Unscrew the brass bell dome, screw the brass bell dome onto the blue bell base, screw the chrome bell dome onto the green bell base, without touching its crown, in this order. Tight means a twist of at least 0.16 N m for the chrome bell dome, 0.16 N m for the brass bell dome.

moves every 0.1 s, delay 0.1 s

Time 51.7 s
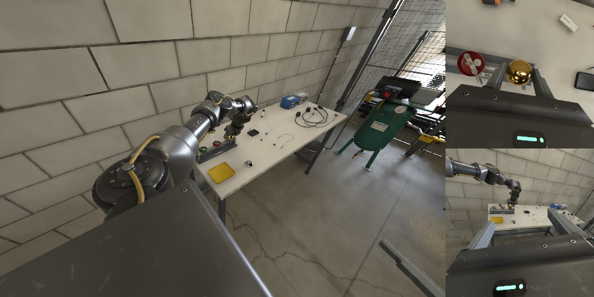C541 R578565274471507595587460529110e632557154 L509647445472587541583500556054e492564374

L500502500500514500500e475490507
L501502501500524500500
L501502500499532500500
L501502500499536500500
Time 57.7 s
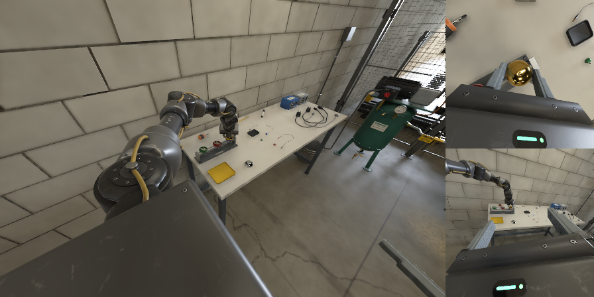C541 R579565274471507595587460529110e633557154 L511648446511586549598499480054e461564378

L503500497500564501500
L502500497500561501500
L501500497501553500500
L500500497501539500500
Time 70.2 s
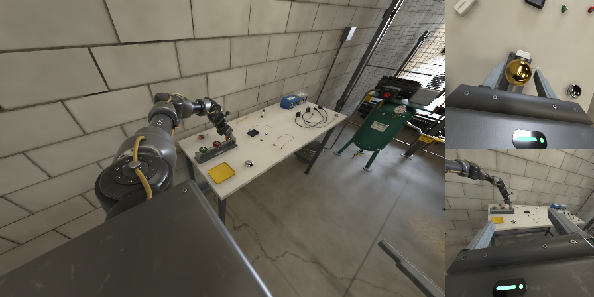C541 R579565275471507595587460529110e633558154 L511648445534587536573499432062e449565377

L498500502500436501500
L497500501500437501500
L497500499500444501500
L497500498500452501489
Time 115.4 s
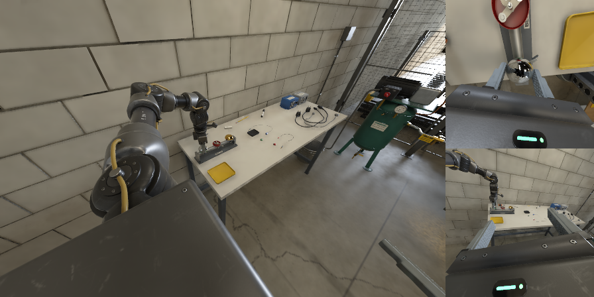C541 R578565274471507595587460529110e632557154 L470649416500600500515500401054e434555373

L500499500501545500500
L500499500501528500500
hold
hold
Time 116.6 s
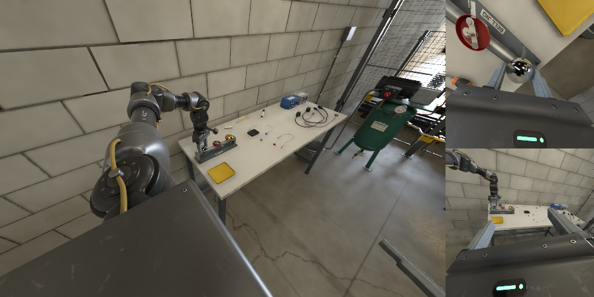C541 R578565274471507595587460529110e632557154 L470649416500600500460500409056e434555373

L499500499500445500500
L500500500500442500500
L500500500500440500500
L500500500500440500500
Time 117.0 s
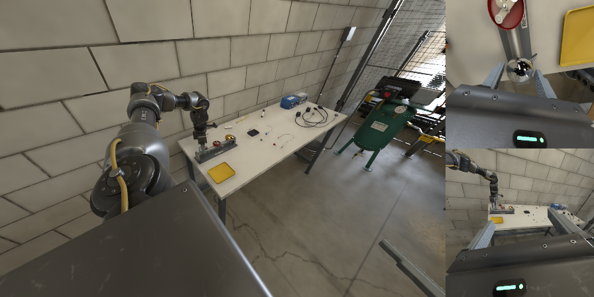C541 R579565274471507595587460529110e632557154 L470649416500600500530500404062e434555373

L500500500500440500500
L500500500500441500500
L500499500500441500500e500498499
L500500500500441500500
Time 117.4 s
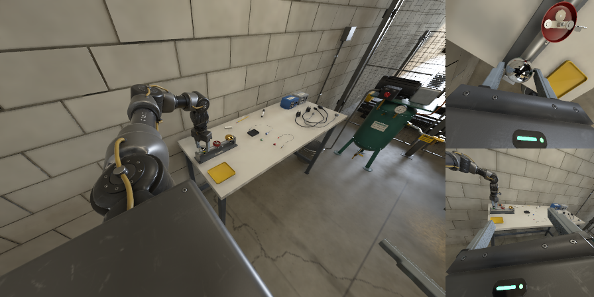C541 R579565274471507595587460529110e632557154 L470649416500600500591500458062e434557373

L501500500500440500500
L500500499500441500500
L500499500500441500500
L499500500500441500500
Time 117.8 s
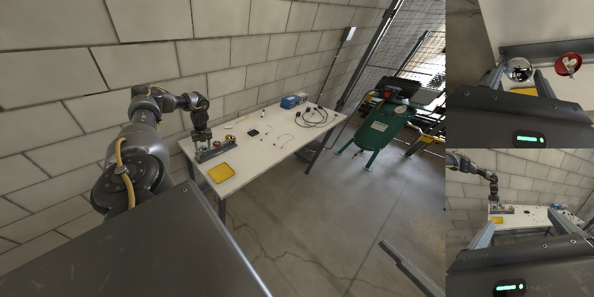C541 R579565274471507595587460529110e632558154 L470649416500600500592500538062e434557373

L500500500500440500500
L500500499500440500500
L500500499500441500500
L500500500500441500500e500499500
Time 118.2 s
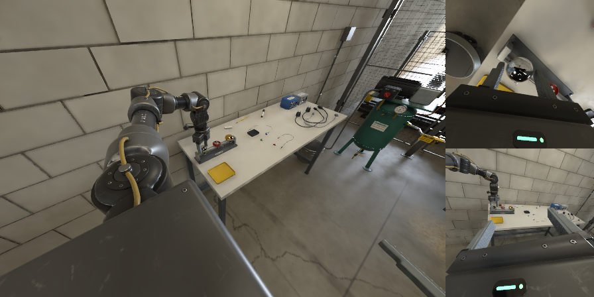C541 R579565274471507595587460529110e632558154 L470649416500600500534500594062e433558373

L500500500500440500500
L501499500500441499500
L500499500500440499500
L499500500500440500500
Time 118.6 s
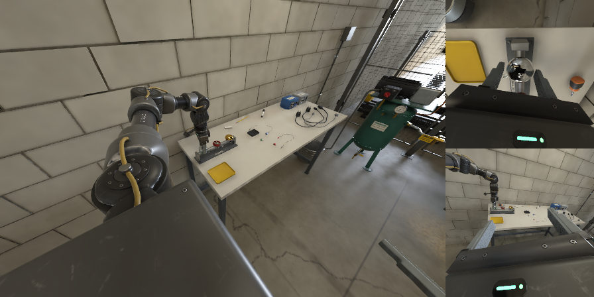C541 R579565274471507595587460529110e632557154 L470649416500600500454500589062e433558373

L500500500500440500500
L500500499500441500500
L500500499500442500500e500499501
L500500500500448499500
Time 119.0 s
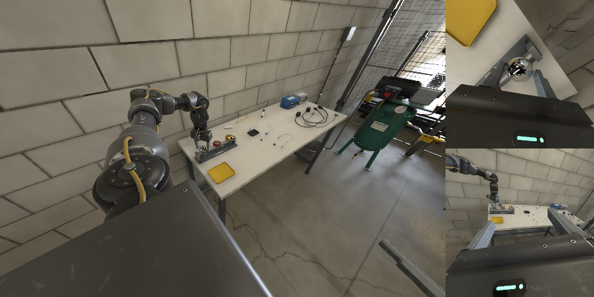C541 R579565274471507595587460529110e632557154 L470649416500600500403500525062e433560373

L501499500500460499487
L499500500499491500500
L500500500500522500500
L500500500500545500500
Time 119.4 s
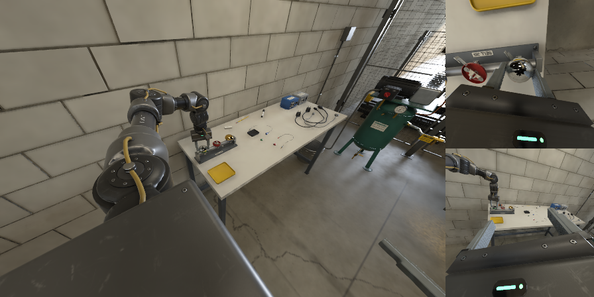C541 R579565274471507595587460529110e632558154 L470649416500600500403500475054e433560373

L500500500500557500500
L500500500500561500493
L501500500500561500504
L501500500500562500500e502495502
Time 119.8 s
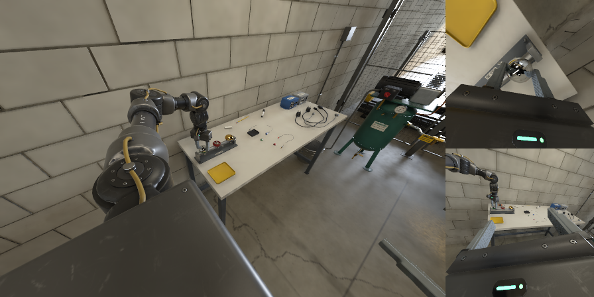C541 R579565274471507595587460529110e632558154 L470649416500600500410500544054e433559373

L501500500500562500500
L501500500500562500500
L501500500500561500500
L501500500500561500500
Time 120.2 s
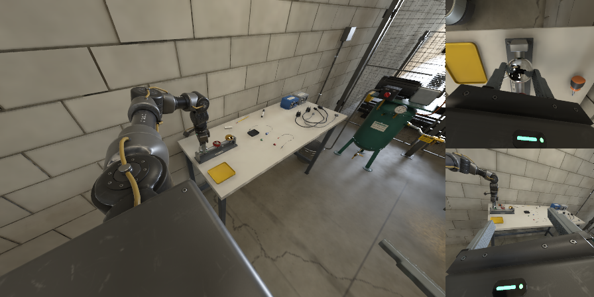C541 R579565274471507595587460529110e633558154 L470649416500600499475500597054e434558373

L501500500500562500500
L501500500500562500500
L501500500500562499500
Re501500500 L501500499500562499500e500495500
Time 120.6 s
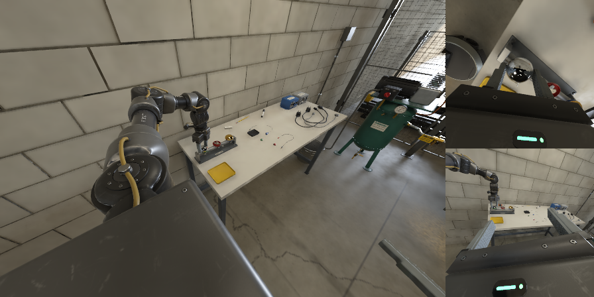C541 R579565274471507595587460529110e633558154 L470649416499600500557501582054e434558373

L501500499500562500500
L501500499500562500500
L501500499500562500500
L501500499500561500500
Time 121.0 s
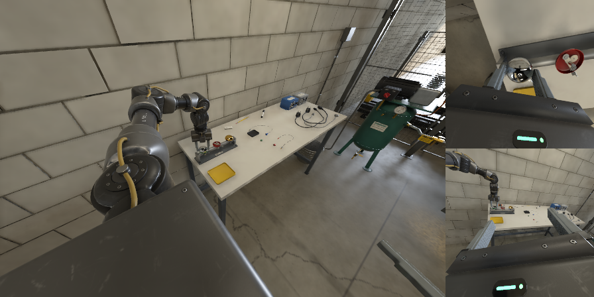C541 R579566274471507595587460529110e633559154 L470650416500600500599500510054e434558373

L500500499500561500500
L500500499500562500500
L500500499500562500500
L500500499500562500500
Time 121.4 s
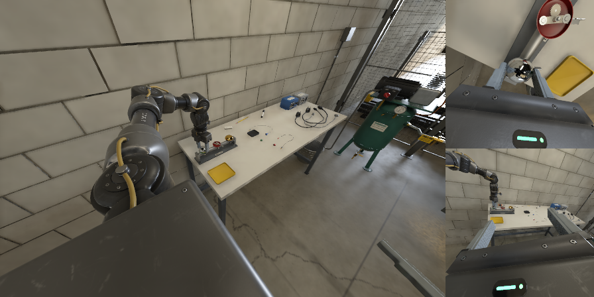C541 R579566274471507595587460529110e632558154 L470650416500600500573500432054e434557373

L500500500500562500500
Re501500500 L500500500500561500500e502493501
L500500500500560500500
L500500500500554500500
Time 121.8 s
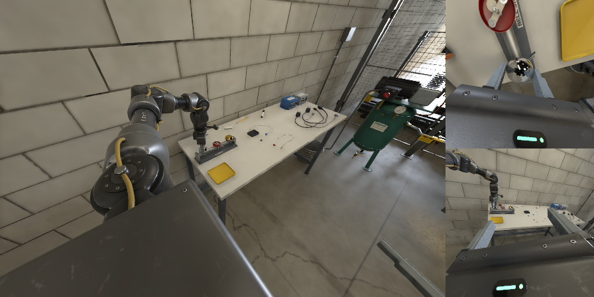C541 R579566274471507595587460529110e632558154 L470650416500600500496500400054e434556373

L500500500500544500500
L500500500500526500500
hold
L500500500500502500500
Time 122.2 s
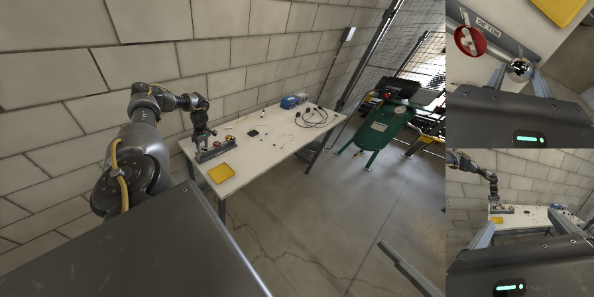C541 R578566274471507595587460529110e632558154 L470650416500600500440500420054e434555373

hold
hold
L500499500500484500510
L500499500500467500509
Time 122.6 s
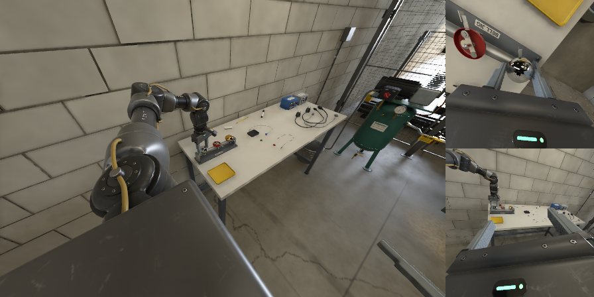C541 R578566274471507595587460529110e632558154 L470650416500600500438500421054e434555373

L500499500500451500500
L500499500500444500500
L500500500500439500500
Re501500500 L500500500500439500500e500500500
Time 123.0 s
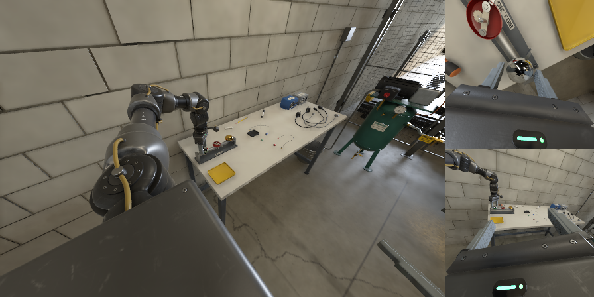C541 R579566274471507595587460529110e632558154 L470650416500600500493500400063e434556373

L500500500500439500500
L500499500500439500500
L499500499500438500500
L500500500500438500500
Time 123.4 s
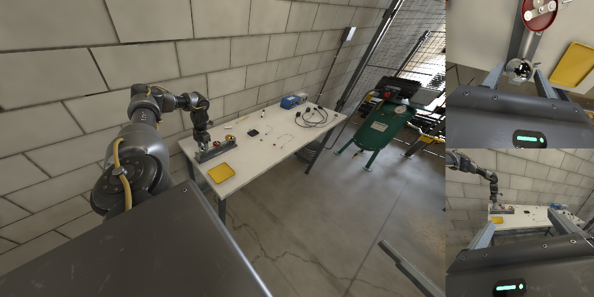C541 R579566274471507595587460529110e632558154 L470649416500600500571500429063e434556373

L500500500500438500500
L500500500500438500500
L500500500500439500500e500499501
L500500499500439500500
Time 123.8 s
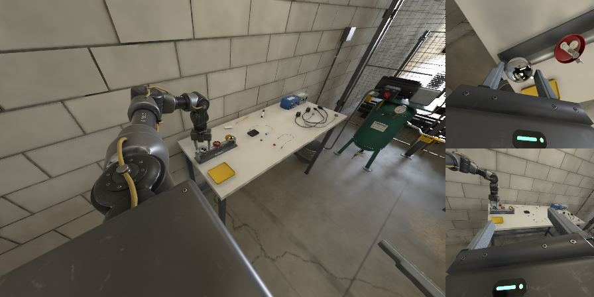C541 R579566274471507595587460529110e632558154 L470649416500600500600500508063e433558373

L501499500500439500500
L500500499500438500500
L500500500500439500500
L499500500500439500500
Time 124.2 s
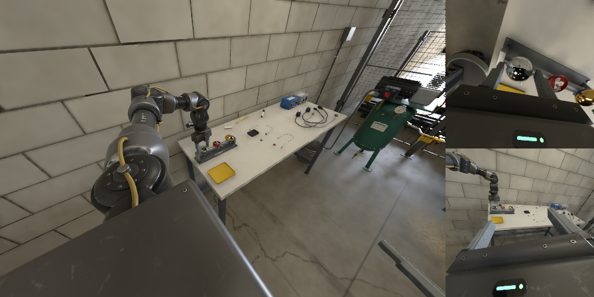C541 R579566274471507595587460529110e632558154 L470649416500600500559500581063e434558373

L500500500500438499500
L500500500500438499500
L500500500500439500500e500499500
L500500500500439500500
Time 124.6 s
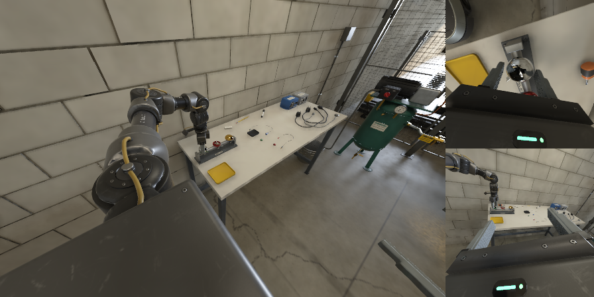C541 R579566274471507595587460529110e632558154 L470649416500600500478500597063e433559373

L501499500500439500500
L500500499500438500500
L500500500500438499500
L500500500500440499500
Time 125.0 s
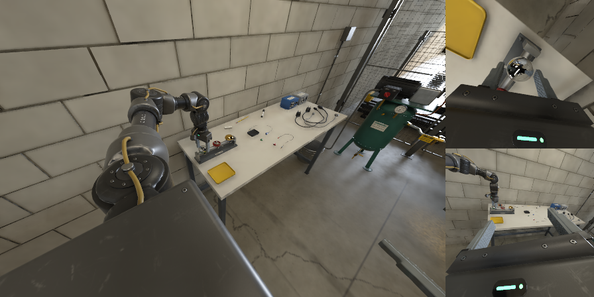C541 R578565274471507595587460529110e632558154 L470649416500600500412500547063e433559373

L499499500500447500500
L500500499500459500487
L501500500500490500500e501497501
L500500500500522500500
